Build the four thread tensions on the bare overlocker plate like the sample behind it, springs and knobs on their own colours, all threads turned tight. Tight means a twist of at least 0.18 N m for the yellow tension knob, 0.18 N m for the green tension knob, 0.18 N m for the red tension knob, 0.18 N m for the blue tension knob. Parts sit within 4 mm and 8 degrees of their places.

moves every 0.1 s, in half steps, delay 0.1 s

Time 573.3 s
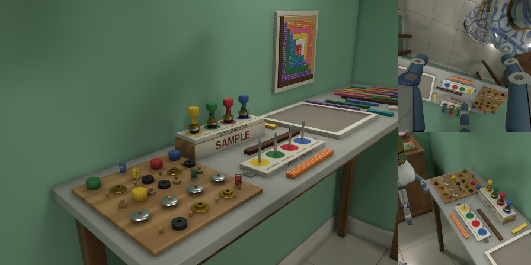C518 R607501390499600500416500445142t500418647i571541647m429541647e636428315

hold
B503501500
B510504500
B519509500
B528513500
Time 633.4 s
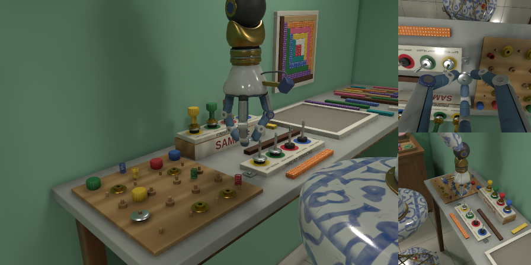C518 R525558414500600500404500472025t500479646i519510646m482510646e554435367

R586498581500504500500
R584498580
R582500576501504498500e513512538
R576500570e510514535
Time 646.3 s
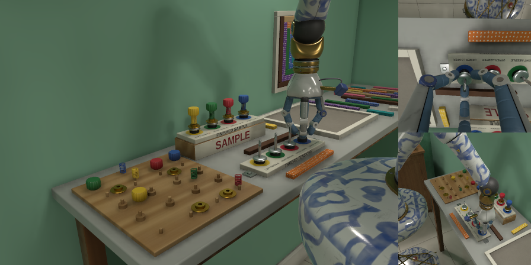C518 R563570450500600499403500476025t500480647i519510646m482510646e563447395

Rt500499500i501500500m499500500
Rt500499500i501501500m499501500
R500500500t500499500i501501500m498501500
Rt500498500i502501500m498501500
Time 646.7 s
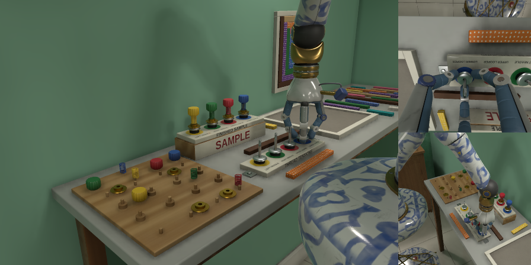C518 R563571450500600499403500476029t500478647i520511646m480511646e563448396

Rt500494500i504502500m496502500
hold
hold
R500488500t500505499i498499500m502499500
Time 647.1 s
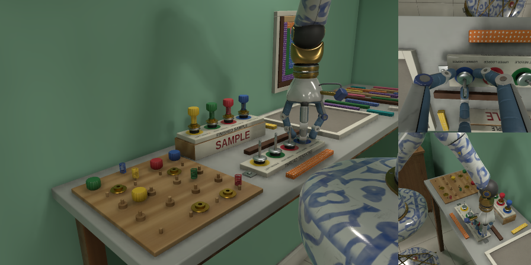C518 R563572450500600499403500476038t500472647i524513646m477513646e563448396

R500472500i496498500m504498500
R500448500t500506500
R499432497i496498500m503498500
R490442486500490500500t500502499i497498499m503498499
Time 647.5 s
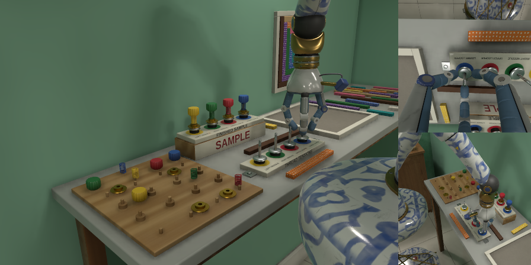C518 R563564450500600500403500476029t500478646i521512646m480512646e564446393

R477464470500480500500t500501500i499500500m501499500
R457484445500470500500t500502499i498499499m502499499
R440494424500462500500t500505499i494497498m505497498
R430500410500458500500t500499501i500500501m500500501
